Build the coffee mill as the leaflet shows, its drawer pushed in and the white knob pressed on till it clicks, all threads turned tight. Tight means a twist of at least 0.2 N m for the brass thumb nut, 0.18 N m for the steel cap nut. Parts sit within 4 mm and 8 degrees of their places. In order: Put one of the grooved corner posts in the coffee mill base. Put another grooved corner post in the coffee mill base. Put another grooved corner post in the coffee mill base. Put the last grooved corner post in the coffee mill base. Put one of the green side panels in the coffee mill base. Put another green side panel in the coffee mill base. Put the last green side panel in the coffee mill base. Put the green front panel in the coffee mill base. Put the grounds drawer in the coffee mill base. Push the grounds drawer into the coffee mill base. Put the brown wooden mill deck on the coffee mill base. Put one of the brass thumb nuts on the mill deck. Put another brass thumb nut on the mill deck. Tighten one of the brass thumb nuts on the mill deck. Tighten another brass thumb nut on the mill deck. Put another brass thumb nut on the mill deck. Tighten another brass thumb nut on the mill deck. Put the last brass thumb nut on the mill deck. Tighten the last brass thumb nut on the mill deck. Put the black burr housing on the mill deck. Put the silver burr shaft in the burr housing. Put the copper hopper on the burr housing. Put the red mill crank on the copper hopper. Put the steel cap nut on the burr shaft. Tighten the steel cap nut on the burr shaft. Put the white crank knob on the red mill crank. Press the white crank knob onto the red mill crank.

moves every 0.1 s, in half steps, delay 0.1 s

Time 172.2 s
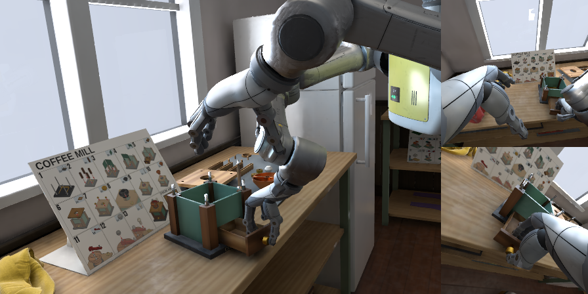C513 R519603464500600500430499571030t515528634i526574635m507574635r489546560e543519524 L507530400508586551594510468104t509510633i525388635m506387635r489387631e610516354

R478498527t501534487
R480498524t501534487i497482494
R483498521t501534487
R486498518t501534487e496490501
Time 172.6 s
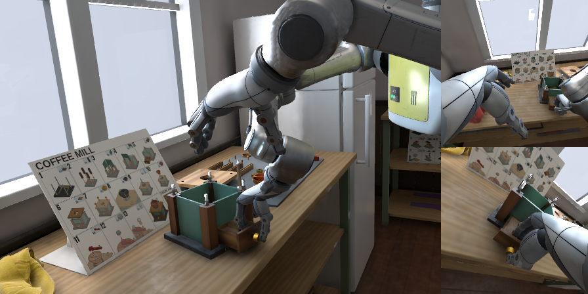C513 R514603469499600500430499571030t515528634i526574635m508574635r489546560e541519529 L507530400508586551594510468104t509510633i525388635m506387635r489387631e610516354

R490498515t501534487
R492498510t501534487
R498498507t501534487
Rt501534487m498483494
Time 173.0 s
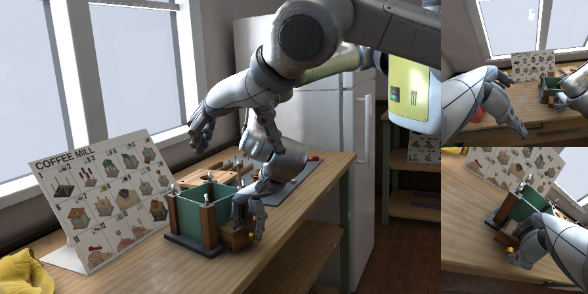C513 R511604471499600500430499571030t515528634i526574635m508574635r489546560e540518531 L507530400508586551594510468104t509510633i525388635m506387635r489387631e610516354

Rt501534487
Rt501534487
Rt501534487
Rt501534487e503520503
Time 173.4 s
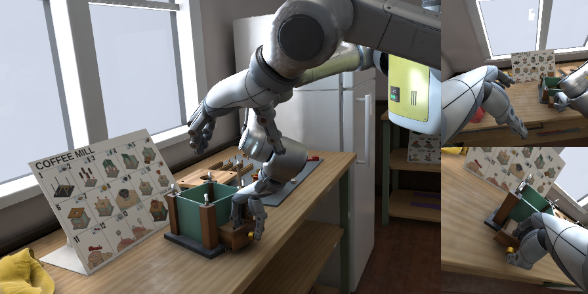C513 R511604472499600500430499571030t515528634i526574635m507574635r489546560e540518531 L507530400508586551594510468104t509510633i525388635m506387635r489387631e610516354

Rt501534487e504532507
Rt500521494i499489497m500489496e504530507
Rt500504499i500498499m500498499
Rt500499500i500501500m500501500
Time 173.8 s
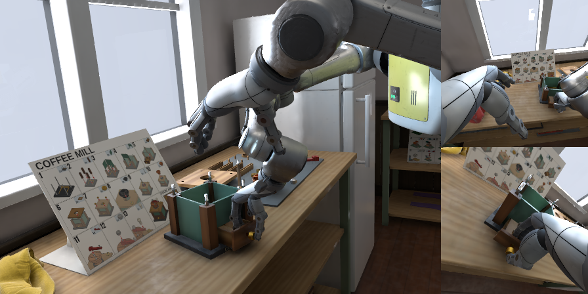C513 R511604472499600500430499571030t515527634i526574635m507574635r489546560e540522533 L507530400508586551594510468104t509510633i525388635m506387635r489387631e610516354

hold
Ri500501500m500501500
Rt500500499i500501500
Rt500497500i500504500m500504500
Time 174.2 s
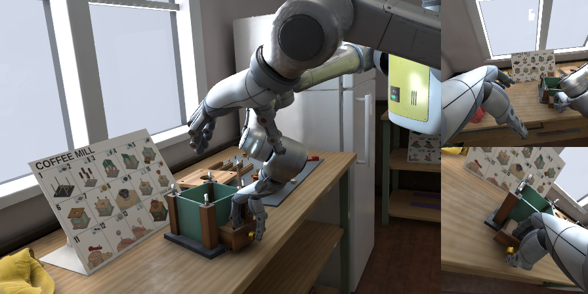C513 R511603471499600500430499571034t514526634i526576635m507576636r489546560e540522533 L507530400508586551594510468104t509510633i525388635m506387635r489387631e610516354

Rt499492500i500507500m500508500r500498504
Rt499493500m500506500r500499506
Rt499497500i500502500m500502500r500499506
Rr500499506
